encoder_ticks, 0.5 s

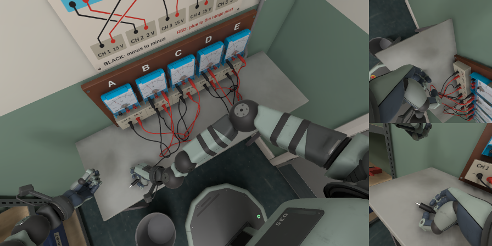R joints 68 0 68 80 13 44 -25, 468 187 -1, 1 59 -81, 100 -1 1, 11, tips 15 23 90, 14 56 91, 5 36 62, -9 34 55. L joints 69 64 109 86 55 -29 41, 536 234 169, 28 -96 -5, -4 -7 100, 11, tips 14 -23 90, 14 -56 92, 5 -36 62, -9 -34 55. Torso joints 761. Base. Camera 290 88 762, 29 -24 -93, -66 -75 -1
2826,2044,2822,2960,2200,2553,1762,11,15,23,90,14,56,91,5,36,62,-9,34,55,2831,2773,3283,3024,2676,1719,2515,11,14,-23,90,14,-56,92,5,-36,62,-9,-34,55,761,0,0,2048

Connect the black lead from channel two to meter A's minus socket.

2823,2043,2821,2964,2201,2555,1765,3,15,28,90,15,51,91,5,36,62,-9,34,56,2834,2771,3281,3019,2682,1714,2516,11,14,-23,90,14,-56,92,5,-37,61,-9,-34,55,760,0,0,2048
